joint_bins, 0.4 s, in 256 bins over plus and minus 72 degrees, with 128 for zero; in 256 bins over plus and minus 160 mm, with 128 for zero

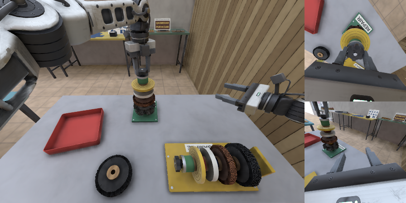R joints 85 90 -103 114 4 14 -123, 485 -299 250, 76 61 -23, 65 -70 31, 62. L joints 110 -1 -112 36 -61 93 -114, 578 46 297, 0 0 -100, 51 -86 0, 46. Torso joints 353. Base. Head 0 42. Camera 124 0 513, 75 0 -67, 0 -100 0

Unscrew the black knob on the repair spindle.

115 109 131 117 156 140 100 144 130 128 124 129 132 126 205 83 128 128 128 128 128 128
